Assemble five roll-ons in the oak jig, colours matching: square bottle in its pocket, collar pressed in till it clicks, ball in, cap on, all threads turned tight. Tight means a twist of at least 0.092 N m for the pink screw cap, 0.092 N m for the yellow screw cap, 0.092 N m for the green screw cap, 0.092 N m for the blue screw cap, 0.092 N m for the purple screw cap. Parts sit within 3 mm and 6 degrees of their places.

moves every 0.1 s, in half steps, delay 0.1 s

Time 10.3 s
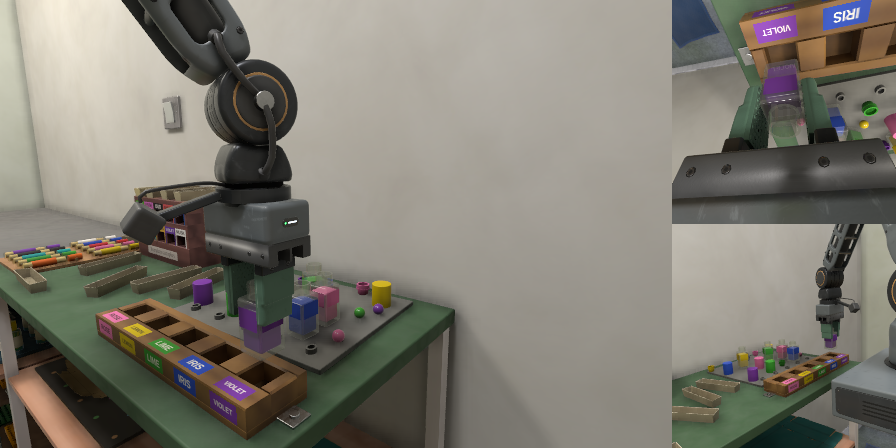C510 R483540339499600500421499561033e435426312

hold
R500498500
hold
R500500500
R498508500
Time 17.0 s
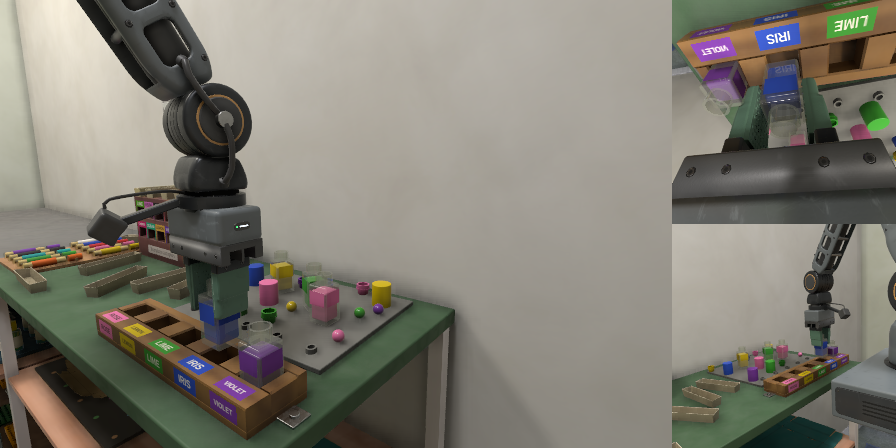C510 R470541349500600500421500561033e429425315

R500508500
R500518500
R500524500
R500528500
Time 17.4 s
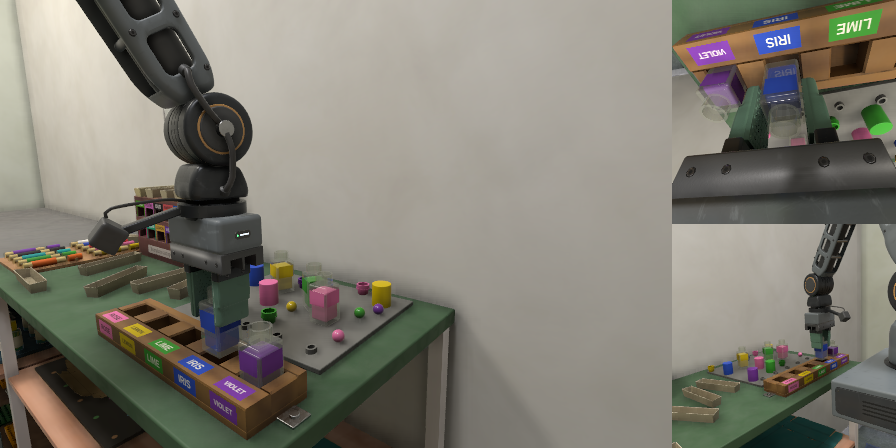C510 R470545349500600500421500561033e432426317

R500524500
R500520500
R500512500
R500508500500500500510
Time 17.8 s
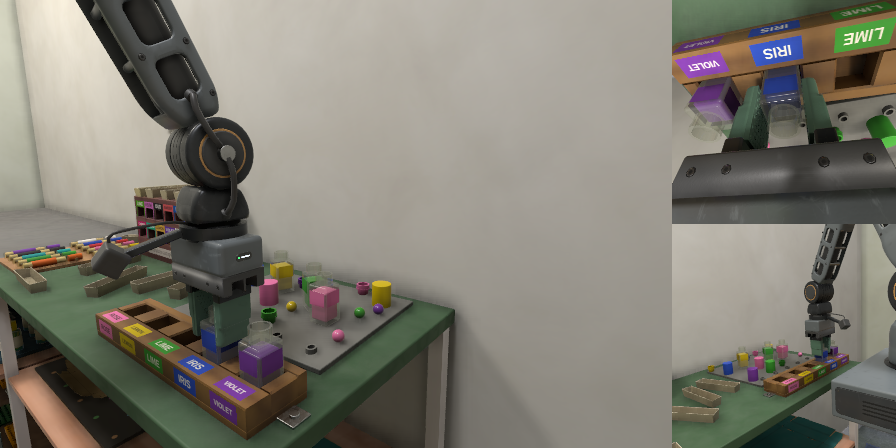C510 R470549349500600500421500561033e435428320

R500502500500500500507
hold
hold
hold
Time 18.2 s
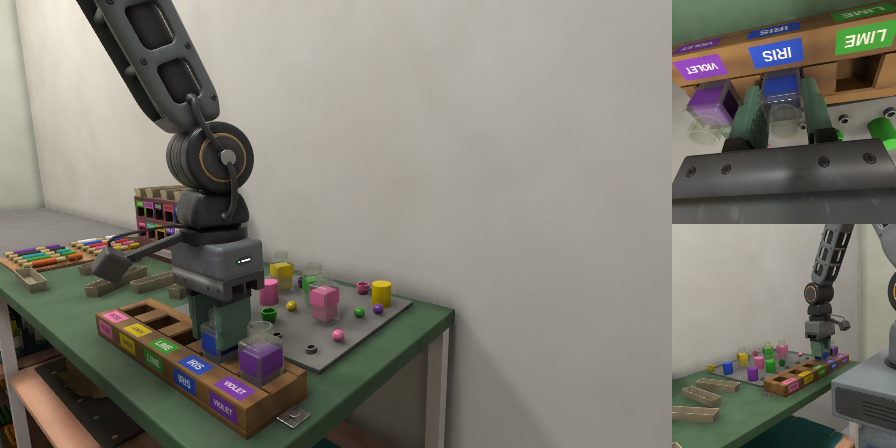C510 R470550349500600500421500561040e435428320

hold
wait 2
R500486500500496500509
R503472505500490500500
R513468525500480500500
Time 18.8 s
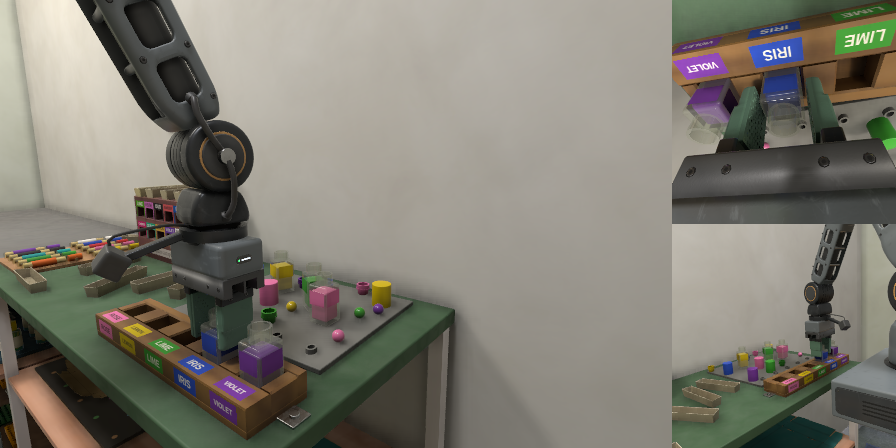C510 R470548349500600500420500559040e433427318

R523472547500470500500
R529476559500466500500
R529480559500466500500
R531484559500466500500
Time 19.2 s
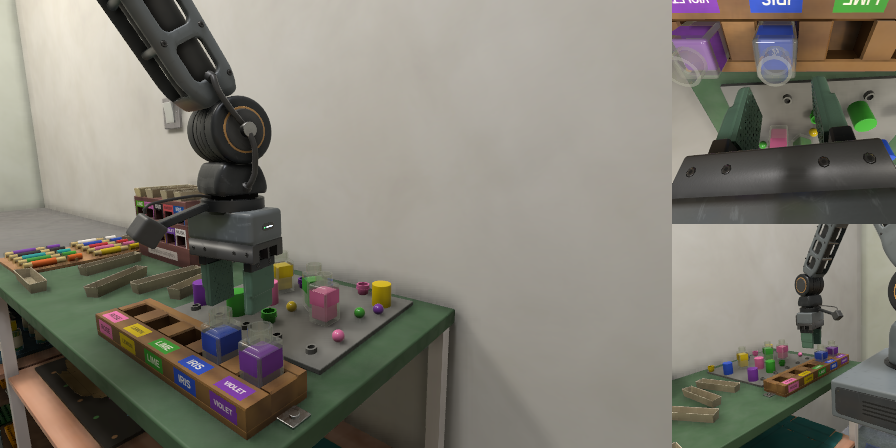C510 R475542359500600500408500540049e434428322

R531486561500466500500
R531488561502464500500
R531488561502464500500
R531488561500466500500
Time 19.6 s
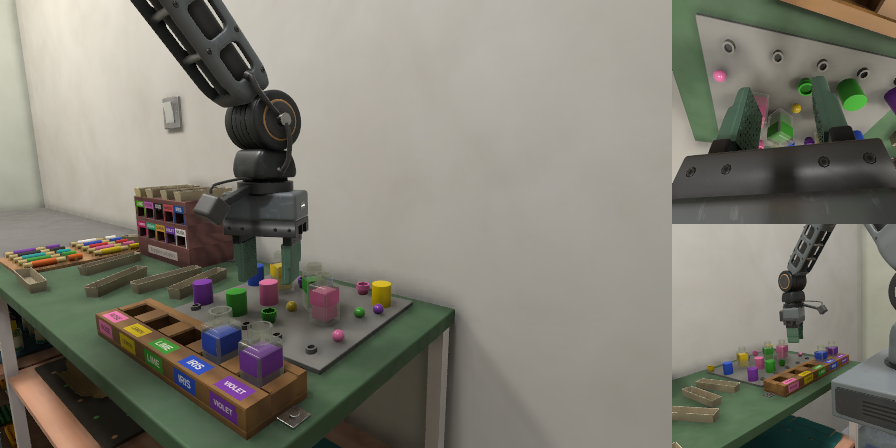C510 R481539373500600500401500514049e438433328

R531488561500466500500
R531490561500466500500
R531492559500466500500
R526496554500466500500
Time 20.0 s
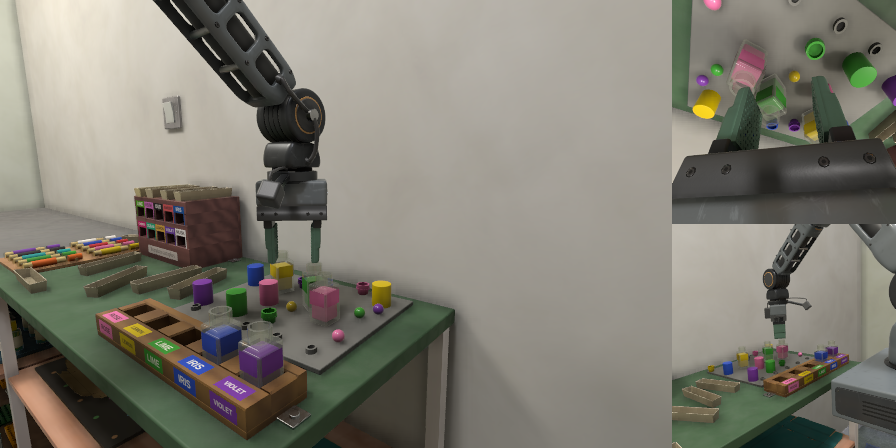C510 R488536386499600499401499488049e443439335

R522500545502468500500
R515504529502472500500
R509508516500476498500
R505506507500486498500
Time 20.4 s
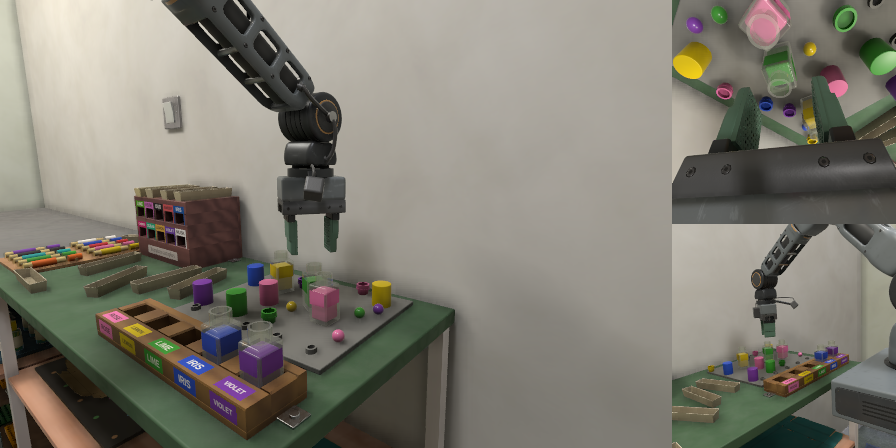C510 R492537395499600499406499465049e445444340

hold
R500500498
hold
hold
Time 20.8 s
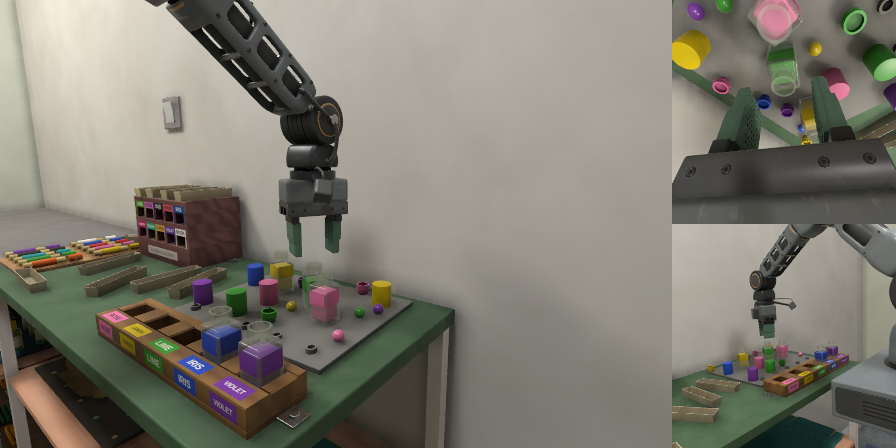C510 R493537395500600500408500461049e446444340

hold
R500520502
R500542502
R502556502
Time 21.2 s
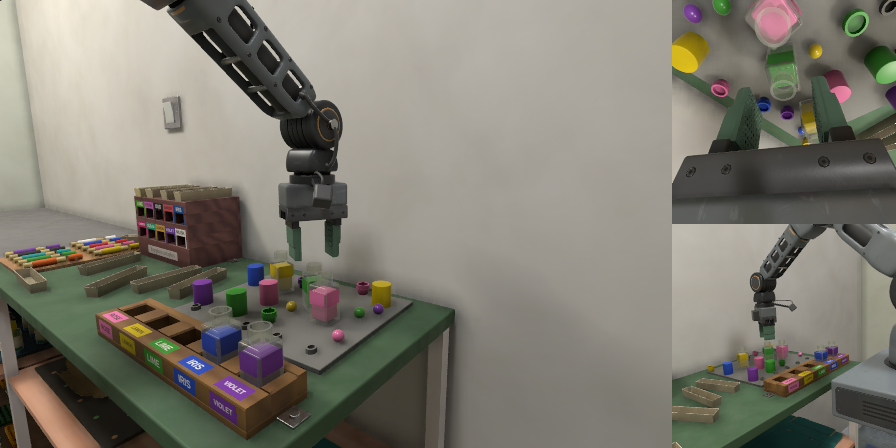C510 R493542396500600500408500462049e447446341

R500554500
R500538498
R500518500
hold
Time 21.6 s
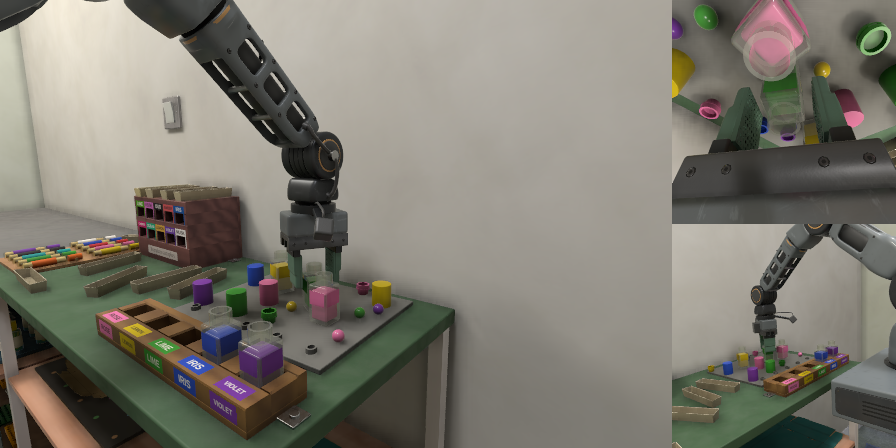C510 R493550395500600500408499462049e449450344

hold
R500498500500500500460
R500500500500500500460
R500500500500500500460
hold
R500500500500500500460
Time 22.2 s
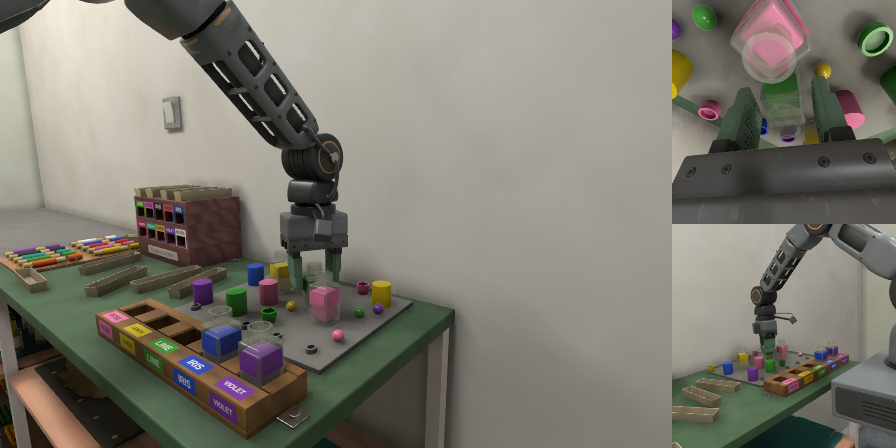C510 R493550396500600500408500462043e449450344

R500500500500500500462
hold
hold
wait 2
R500468498500498500500
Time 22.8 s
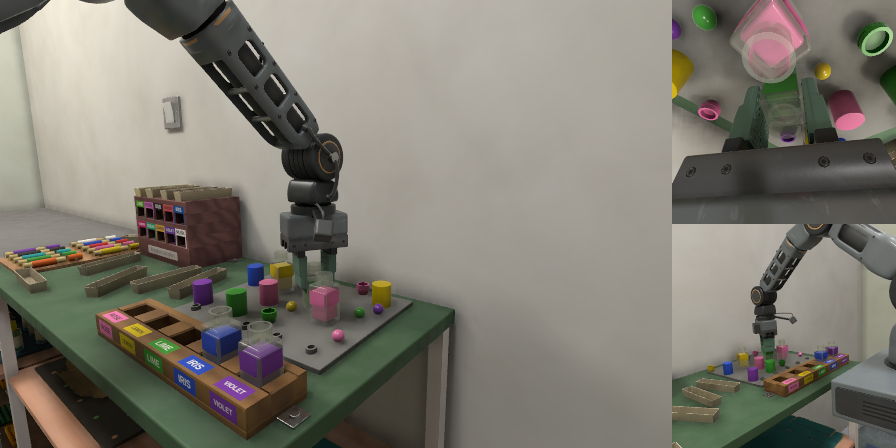C510 R493550396500600500408500462033e449450344

R495438493500494500500
R469438470500488500500
R440458443500480500500
R424476428500474500500
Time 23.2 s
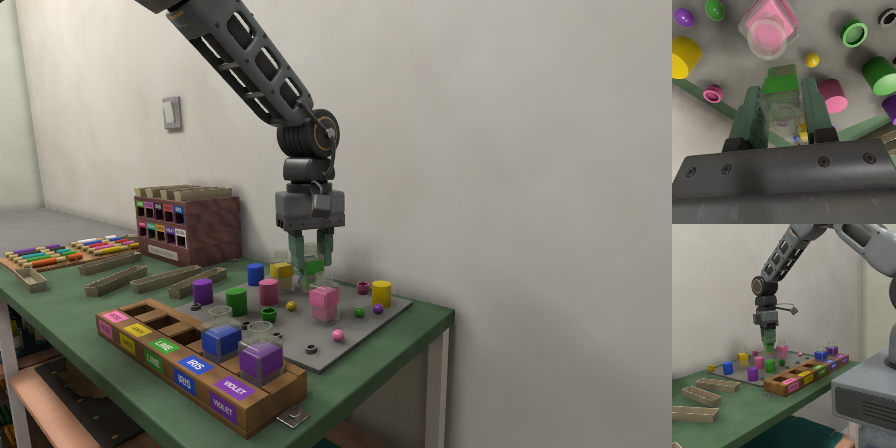C510 R488540391500600500410500455033e442439336

R420490421500468502500
R420498421500466502500
R420502421498466500500
R421504423498468500500
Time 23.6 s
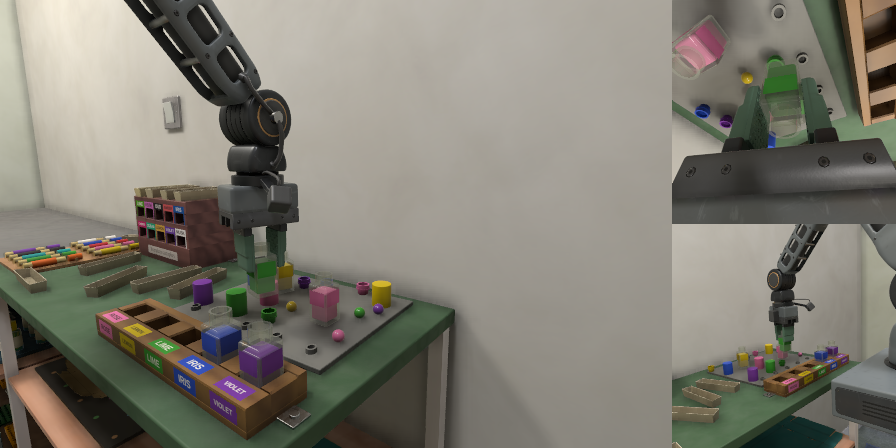C510 R471538374500600500423500436033e431428325

R428506429500472502500
R445512447500478502500
R464516466500484500500
R485512485
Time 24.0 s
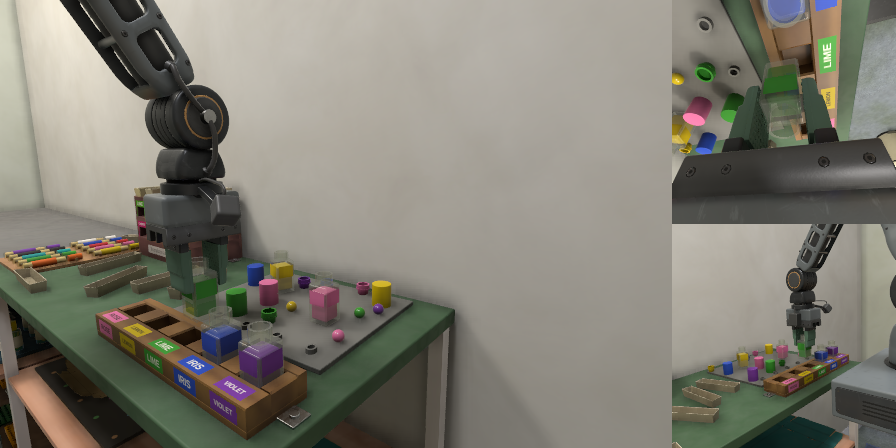C510 R457540360500600500437500422033e425424318

hold
hold
hold
R500508502
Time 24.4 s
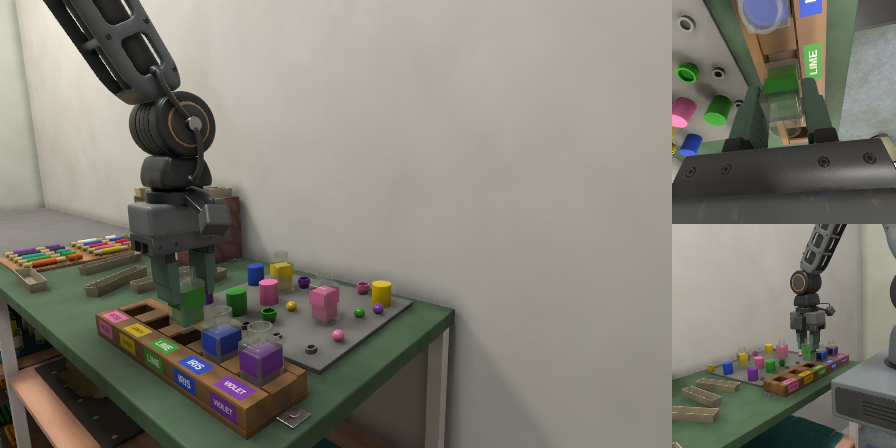C510 R456541359500600500439500421033e425424318

R500518502
R500526502
R500528500
R500526500
